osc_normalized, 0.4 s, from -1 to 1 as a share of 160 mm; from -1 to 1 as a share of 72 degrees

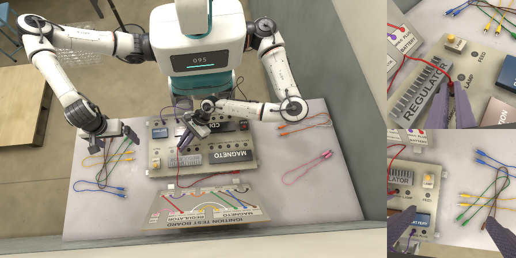R 383 -333 259, 0 0 -100, 0 -100 0, 128. L 361 -121 73, 40 -56 -72, -80 -60 2, 10. Base. Camera 653 -1 1017, -37 -6 -93, 6 99 -9

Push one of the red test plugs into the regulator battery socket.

[0.000, 0.000, 0.000, 0.000, 0.000, 0.000, -1.00, -0.011, 0.012, -0.148, 0.016, 0.013, 0.006, 0.99, 0.000, 0.000, 0.000]
